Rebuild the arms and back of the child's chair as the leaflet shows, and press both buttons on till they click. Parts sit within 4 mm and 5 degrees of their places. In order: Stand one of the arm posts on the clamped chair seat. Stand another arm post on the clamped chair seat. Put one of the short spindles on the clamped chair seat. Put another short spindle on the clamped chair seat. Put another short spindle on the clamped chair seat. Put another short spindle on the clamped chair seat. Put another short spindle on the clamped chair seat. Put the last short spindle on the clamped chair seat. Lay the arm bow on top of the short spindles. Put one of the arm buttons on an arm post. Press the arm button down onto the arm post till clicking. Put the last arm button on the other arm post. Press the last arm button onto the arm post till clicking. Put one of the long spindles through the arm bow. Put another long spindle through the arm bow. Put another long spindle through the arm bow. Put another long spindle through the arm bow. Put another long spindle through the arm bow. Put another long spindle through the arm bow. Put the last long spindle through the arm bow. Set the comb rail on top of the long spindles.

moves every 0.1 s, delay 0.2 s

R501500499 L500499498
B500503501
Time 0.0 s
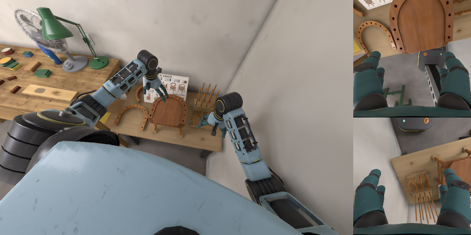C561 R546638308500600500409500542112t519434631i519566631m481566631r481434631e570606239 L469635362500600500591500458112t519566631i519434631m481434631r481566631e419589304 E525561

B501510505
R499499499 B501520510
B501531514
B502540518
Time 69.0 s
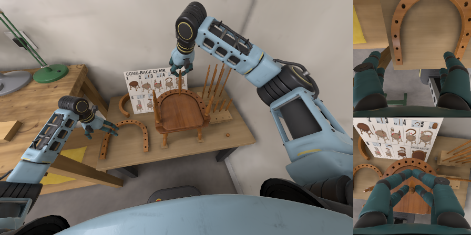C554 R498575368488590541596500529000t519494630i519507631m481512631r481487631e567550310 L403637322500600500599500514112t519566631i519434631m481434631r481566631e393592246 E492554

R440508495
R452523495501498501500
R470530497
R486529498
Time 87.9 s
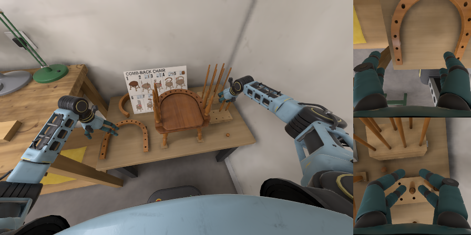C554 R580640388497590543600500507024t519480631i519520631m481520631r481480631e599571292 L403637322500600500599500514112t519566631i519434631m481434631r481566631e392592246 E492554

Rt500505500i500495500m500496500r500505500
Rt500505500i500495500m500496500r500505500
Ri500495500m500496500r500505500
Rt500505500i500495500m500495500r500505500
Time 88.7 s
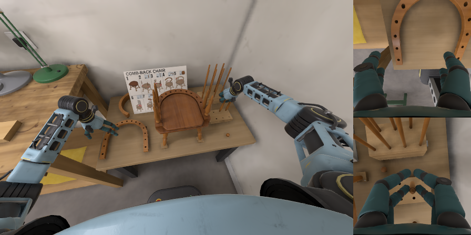C554 R580640388497590543600500507000t519492631i519509631m481515632r481487632e599571292 L403637322500600500599500514112t519566631i519434631m481434631r481566631e392592247 E492554

R500495499r500508498
R500491499t500502498i500495497m500491498r500509498
R500486499i500495498
R500483499
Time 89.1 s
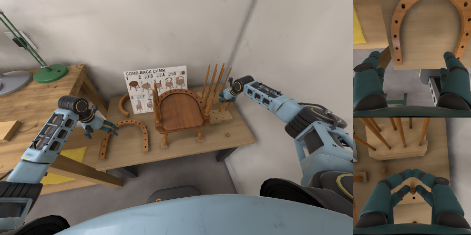C554 R580640388497590543600500507000t519494631i519507631m481514631r481489631e599571291 L403637322500600500599500514112t519566631i519434631m481434631r481566631e392592246 E492554

R499480499
R500480499
R500485499m500492497
hold
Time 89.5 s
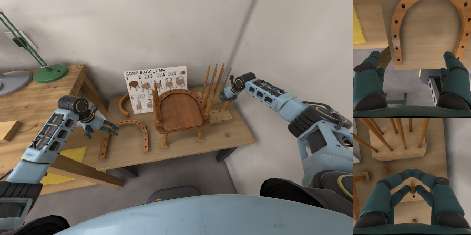C554 R580635388497590544600500507000t519494630i519507631m481514632r481489632e601569291 L403637322500600500599500514112t519566631i519434631m481434631r481566631e392592246 E492554

hold
hold
hold
R499490499
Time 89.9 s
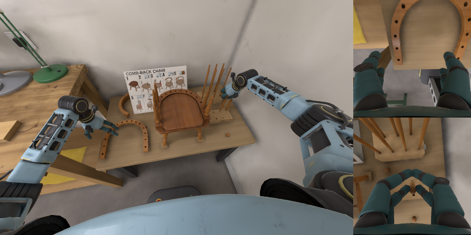C554 R580632388497590543600500507000t519494630i519507631m481514632r481489632e601568291 L403637322500600500599500514112t519566631i519434631m481434631r481566631e392592246 E492554

R498479498
R495464497
R492453495e507482500
R485446491500499500500i500496498
R477444488500498500500
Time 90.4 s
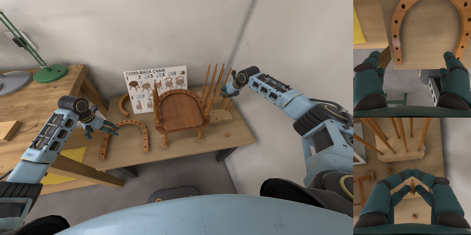C554 R579625387497590544600500507000t519494630i519507631m481514632r481489632e603565290 L403637322500600500599500514112t519566631i519434631m481434631r481566631e392592246 E492554

R468446484
R461449481500497500500t500502499
R456454478499497500500
R453458477499497500500
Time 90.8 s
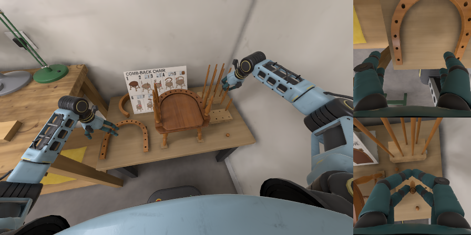C554 R571607384496590544600500509000t519494630i519507631m481514632r481489632e605560290 L403637322500600500599500514112t519566631i519434631m481434631r481566631e392592247 E492554

R451460476499497500500
R450462476500497500500e489488512
R449462475500497500500i500497498
R450463475499497500500
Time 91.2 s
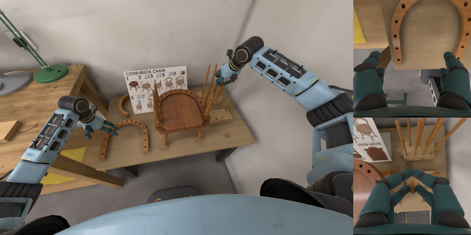C554 R558595378495590544599499512000t519494630i519506631m481514632r481489632e604558291 L403637322500600500599500514112t519566631i519434631m481434631r481566631e392592247 E492554

R452469476499497500500
R457478479499497500500
R469494484
R482506491500498501500
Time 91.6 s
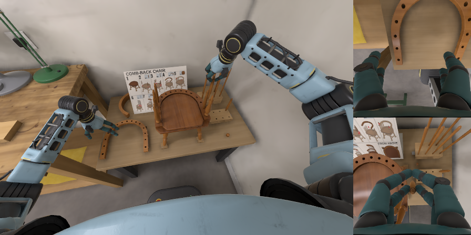C554 R540582369494590543599499515000t519494630i519507630m481514632r481489632e598554297 L403637322500600500599500514112t519566631i519434631m481434631r481566631e393592247 E492554

R493510495
hold
hold
R500500499500500500500
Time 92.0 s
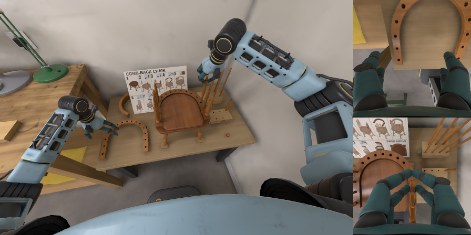C554 R534583366493590543599500517000t519494630i519507630m481514632r481489632e597555298 L403637322500600500599500514112t519566631i519434631m481434631r481566631e393592246 E492554

R500500499
hold
R501502499
R501506499
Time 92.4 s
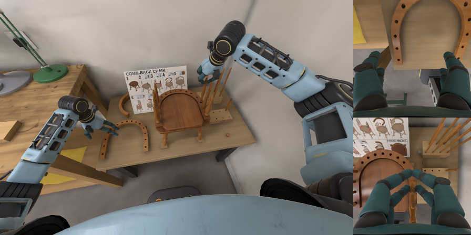C554 R534584366493590543599500517000t519494630i519507630m481514632r481489632e597555298 L403637322500600500599500514112t519566631i519434631m481434631r481566631e393592246 E492554

R501510498
R500514498
R500516499
R500516499
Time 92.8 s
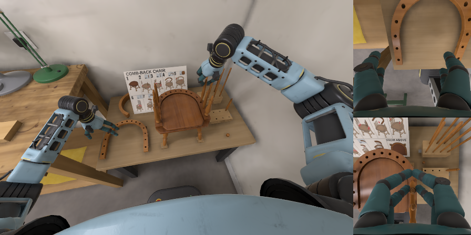C554 R534587366493590543599500517000t519494630i519507630m481514632r481489632e597556297 L403637322500600500599500514112t519566631i519434631m481434631r481566631e392592246 E492554

R501514499
R501508499
hold
hold
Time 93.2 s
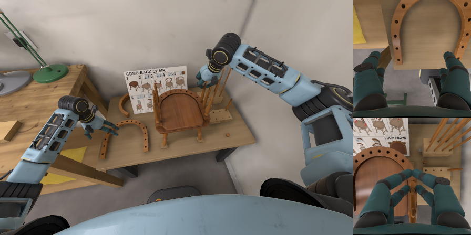C554 R534592366493590543599500517000t519494630i519507630m481514632r481489632e598558297 L403637322500600500599500514112t519566631i519434631m481434631r481566631e392592246 E492554

hold
Rt500501499i500497499
Rt500497500i500501500m500495498r500504498
Rt500491501i500508501m500502499r500497499
Rt500487501i500513501m500506499r500492499
Rt500489501i500512501r500491500
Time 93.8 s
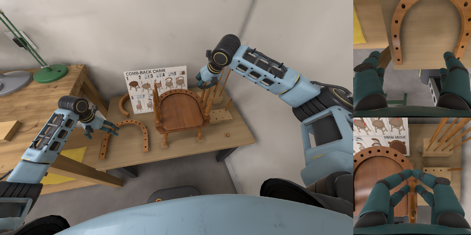C554 R534592366493590543599500517002t519491630i519508630m481514632r481488632e598558297 L403637322500600500599500514112t519566631i519434631m481434631r481566631e392592246 E492554

R500499499m500505500r500493500
Rt500498500r500497500
Rm500501500
hold
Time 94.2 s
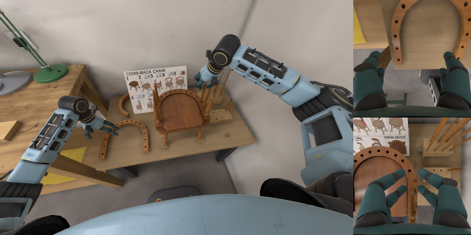C554 R534592366493590543599500517024t519480631i519520631m481520631r481480631e598558297 L403637322500600500599500514112t519566631i519434631m481434631r481566631e392592247 E492554

hold
R500498499
R500490499
R502480500e498490503
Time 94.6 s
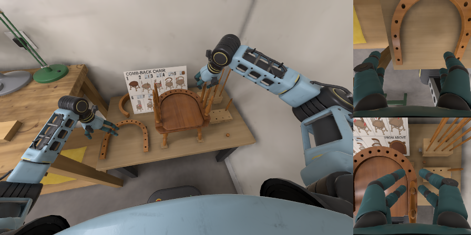C554 R534592366493590543599500517024t519480631i519520631m481520631r481480631e598558297 L403637322500600500599500514112t519566631i519434631m481434631r481566631e392592246 E492554

R508469502
R518466506
R532483512
R545505517
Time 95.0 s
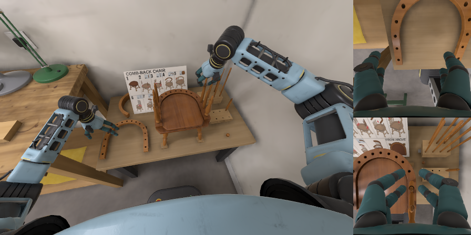C554 R536584367493590543598500517024t519480631i519520631m481520631r481480631e598554297 L403637322500600500599500514112t519566631i519434631m481434631r481566631e393592247 E492554

R553523520
R557530522
R558532522
R558533522e513505487
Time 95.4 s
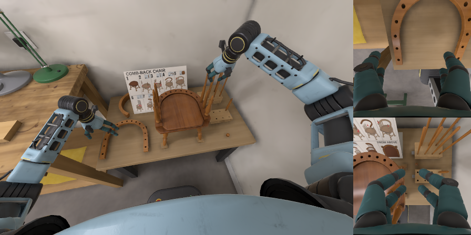C554 R551588374492590543598500517024t519480631i519520631m481520631r481480631e603556293 L403637322500600500599500514112t519566631i519434631m481434631r481566631e392592246 E492554

R557533521
R557533521
R556535521
R554539520
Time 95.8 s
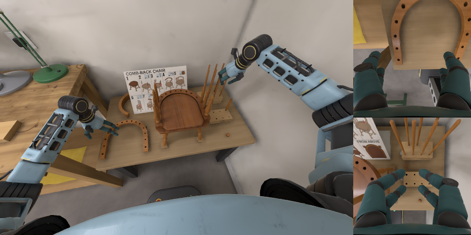C554 R570598381492590542598500517024t519480631i519520631m481520631r481480631e607557289 L403637322500600500599500514112t519566631i519434631m481434631r481566631e392592247 E492554

R548546518
R541551515
R530555511
R520555507
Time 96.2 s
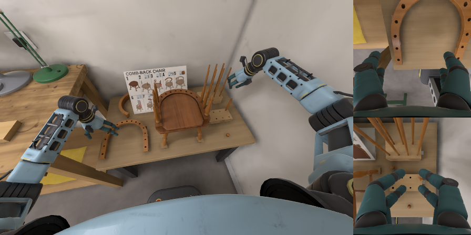C554 R586613388492590542598501517024t519480631i519520631m481520631r481480631e606561289 L403637322500600500599500514112t519566631i519434631m481434631r481566631e392592246 E492554

R511547503
R504536500
R500521499
R499510499
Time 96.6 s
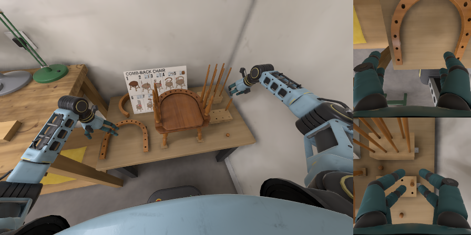C554 R592629390492590543598500517024t519480631i519520631m481520631r481480631e602567290 L403637322500600500599500514112t519566631i519434631m481434631r481566631e392592246 E492554

hold
hold
hold
hold
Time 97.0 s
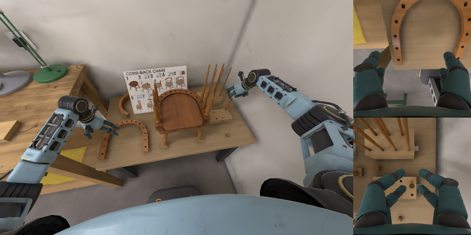C554 R592632390493590543598500517024t519480631i519520631m481520631r481480631e602568291 L403637322500600500599500514112t519566631i519434631m481434631r481566631e392592246 E492554

R499508498
R499517498
R499523498e492505505
R500523499500501500500e490506505
R500516499
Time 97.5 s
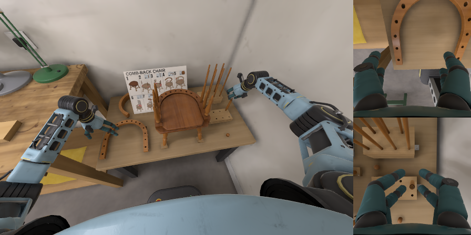C554 R591636390492590543598500517024t519480631i519520631m481520631r481480631e600570291 L403637322500600500599500514112t519566631i519434631m481434631r481566631e392592247 E492554

hold
R500502498500500500500
Rt500505500i500494500m500495500r500505500
hold
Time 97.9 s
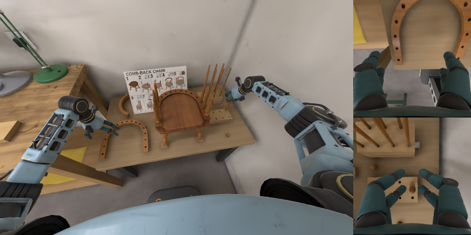C554 R592641390493590543599500517024t519480631i519520631m481520631r481480631e599571292 L403637322500600500599500514112t519566631i519434631m481434631r481566631e392592246 E492554

R500499499t500505500i500494500m500495500r500505500
Rt500505500i500494500m500495500r500505500
Rt500505500i500494500m500495500r500505500
Rt500505500i500494500m500495500r500505500
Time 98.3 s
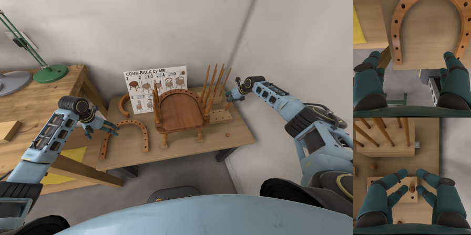C554 R592641389493590543599500517012t519486631i519514631m481515631r481485631e599571292 L403637322500600500599500514112t519566631i519434631m481434631r481566631e392592246 E492554

Rt500505500i500494500m500500499r500500499
Rt500505500i500494500m500500499r500500499
Rt500505500
Rt500502499i500496498m500494499r500506499
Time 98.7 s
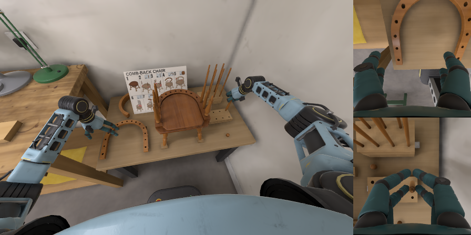C554 R592641390493590543599500517000t519492631i519507632m481514631r481486631e599571292 L403637322500600500599500514112t519566631i519434631m481434631r481566631e392592246 E492554

Rt500502498i500496497m500493498r500507498
R500495499t500503498i500494497m500492498r500508498
R500491499
R500486499
R500483499
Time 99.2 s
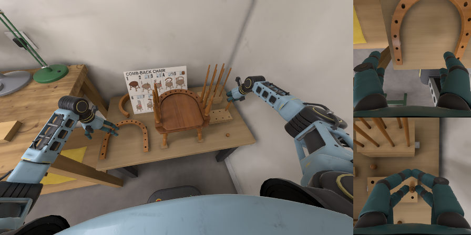C554 R592640390493590543599500517000t519493631i519506631m481513631r481487631e599571292 L403637322500600500599500514112t519566631i519434631m481434631r481566631e392592246 E492554

R499480499
R499480499
R499485499
hold
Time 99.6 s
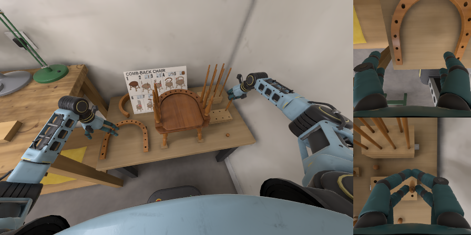C554 R592634390493590543599500517000t519493631i519506631m481513631r481487631e601569291 L403637322500600500599500514112t519566631i519434631m481434631r481566631e392592246 E492554

hold
Rt500502499i500496498
R500499499
hold
R500493498
R499483498
